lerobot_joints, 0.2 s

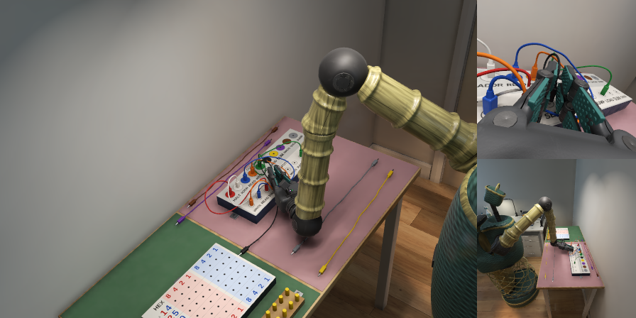R joints 129 -10 16 123 -119 -92 -8, 722 -211 85, 72 -70 -1, -70 -72 0, 10. Torso joints 521. Base. Camera 189 974 1270, 37 -67 -65, -90 -42 -9
{"j1.pos": 128.9, "j2.pos": -9.6, "j3.pos": 15.6, "j4.pos": 122.6, "j5.pos": -119.1, "j6.pos": -91.8, "j7.pos": -8.2, "grip.pos": 9, "t1.pos": 521.0, "forward.pos": 0.0, "left.pos": 0.0, "turn_left.pos": 0.0}

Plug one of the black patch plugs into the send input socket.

{"j1.pos": 127.9, "j2.pos": -9.6, "j3.pos": 15.5, "j4.pos": 122.3, "j5.pos": -119.2, "j6.pos": -91.6, "j7.pos": -7.9, "grip.pos": 0, "t1.pos": 520.1, "forward.pos": 0.0, "left.pos": 0.0, "turn_left.pos": 0.0}
